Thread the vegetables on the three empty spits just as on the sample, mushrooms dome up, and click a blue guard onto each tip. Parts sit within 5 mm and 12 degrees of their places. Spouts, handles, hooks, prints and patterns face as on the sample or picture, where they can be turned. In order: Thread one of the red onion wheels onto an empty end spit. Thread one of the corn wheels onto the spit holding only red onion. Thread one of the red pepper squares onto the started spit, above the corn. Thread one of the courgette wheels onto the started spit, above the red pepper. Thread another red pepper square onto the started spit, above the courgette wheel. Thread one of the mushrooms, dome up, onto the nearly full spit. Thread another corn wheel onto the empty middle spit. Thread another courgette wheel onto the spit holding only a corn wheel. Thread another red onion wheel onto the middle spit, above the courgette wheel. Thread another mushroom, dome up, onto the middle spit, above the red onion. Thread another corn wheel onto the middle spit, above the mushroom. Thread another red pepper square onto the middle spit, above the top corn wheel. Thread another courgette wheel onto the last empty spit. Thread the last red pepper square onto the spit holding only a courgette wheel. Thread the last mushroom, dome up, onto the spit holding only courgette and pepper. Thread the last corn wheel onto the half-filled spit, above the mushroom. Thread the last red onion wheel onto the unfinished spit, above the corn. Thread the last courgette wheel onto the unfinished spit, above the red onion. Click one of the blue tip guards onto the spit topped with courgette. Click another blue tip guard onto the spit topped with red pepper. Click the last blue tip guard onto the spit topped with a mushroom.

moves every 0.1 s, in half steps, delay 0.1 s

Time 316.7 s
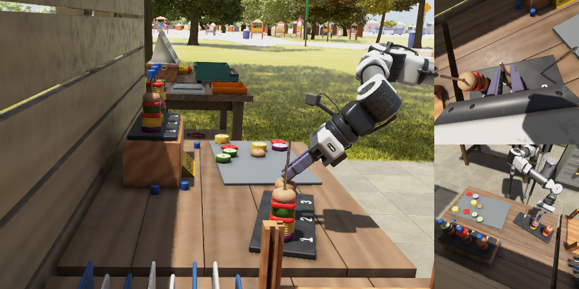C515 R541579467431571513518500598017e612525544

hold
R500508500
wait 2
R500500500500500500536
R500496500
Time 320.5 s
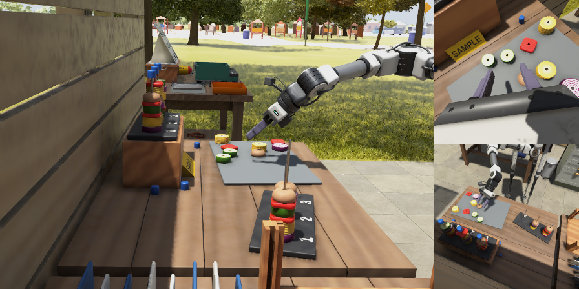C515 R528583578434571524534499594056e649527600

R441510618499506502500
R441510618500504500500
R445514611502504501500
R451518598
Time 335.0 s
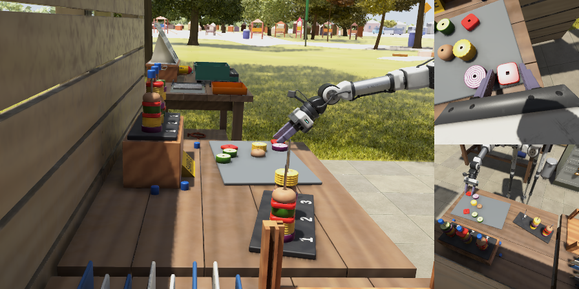C515 R557599619429571496495500600044e687537615

hold
hold
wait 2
R498488499
R498474499
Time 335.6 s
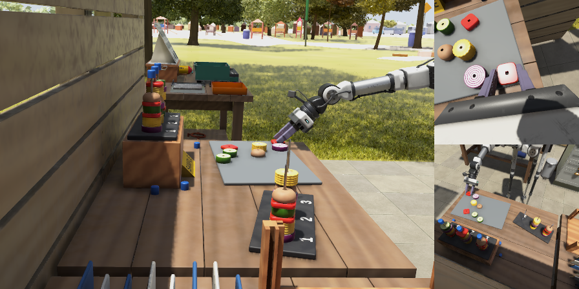C515 R557598619429571496495500600041e687537615

R499458497
R500446496
R499442488
R498448481
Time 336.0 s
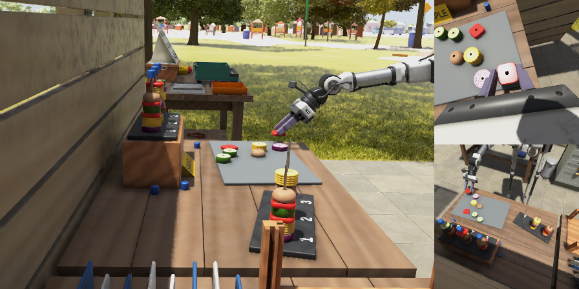C515 R557588618429571497495500600041e688531615

R496452471500502500500
R497456465
R496460458500502500500
R494462453500502500500
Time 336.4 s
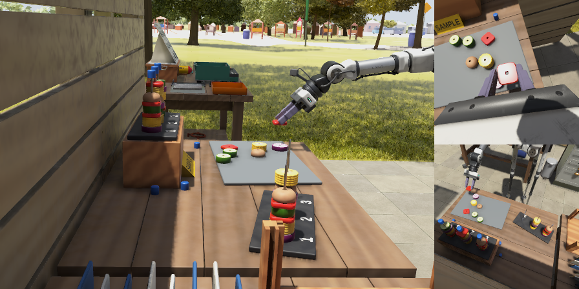C515 R556578610429571498496500600041e687523614

R493464441500502500500
R493464432500502500500
R490466424500504500500
R490470415500504500500e477480489
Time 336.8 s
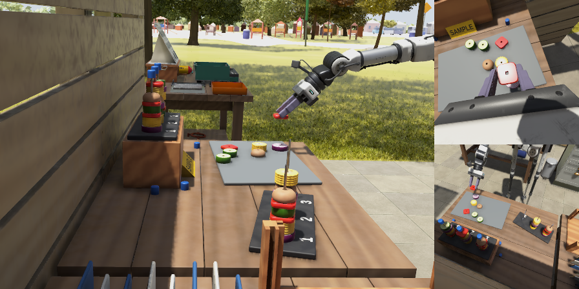C515 R554570596429571499498500600041e684513611

R489474406500504500500e472510498
R489476402500504500500e466514497
R487476396500504500500e455494487
R488482390500506500500e445500485
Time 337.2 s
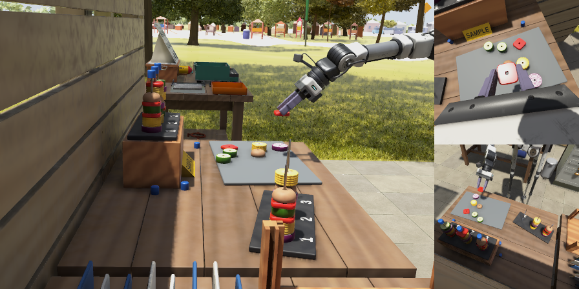C515 R552565576429571501502499600041e677513609

R487484383500506500500e435508482
R485486378498506499500
R483486372498508499500
R484486371500508500500e408504456
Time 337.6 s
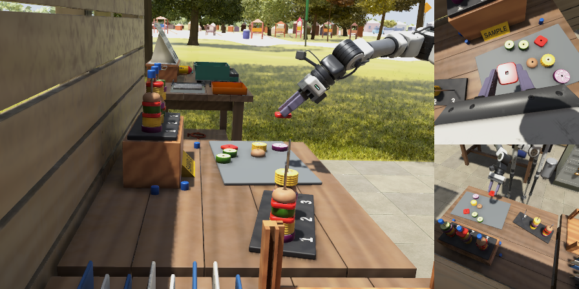C515 R549562550430571505507500600041e661512603

R486486371502506501500e405512448
R486488371500506500500
R484486371500506500500
R484486371500506500500
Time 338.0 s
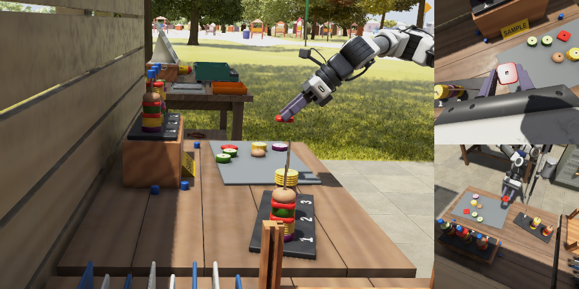C515 R546559522430571508512500599041e642513590

R484486371500506500500e415496409
R487486370500506500500e417516405
R487488370500504500500e425516398
R486490371500504500500
